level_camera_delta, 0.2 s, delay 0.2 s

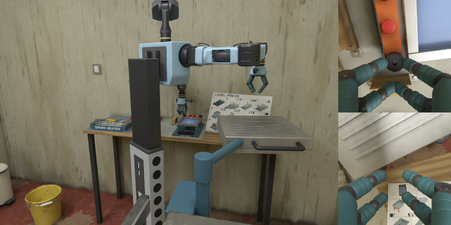R 482 211 1300, 0 100 0, -85 0 53, 21, tips 19 -18 131, 19 18 131, -19 18 131, -19 -18 131. L 96 480 1842, 0 100 0, -41 0 -91, 17, tips 18 17 130, 19 -17 130, -19 -4 126, -19 5 126. Base. Camera 1426, 0 25 97, 100 2 0

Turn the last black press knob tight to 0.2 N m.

R500500500500500500499t500501500i500500500m500500500r500501500 L506499507499561500485t500466479i500548459m500535468r500465469 B500500500
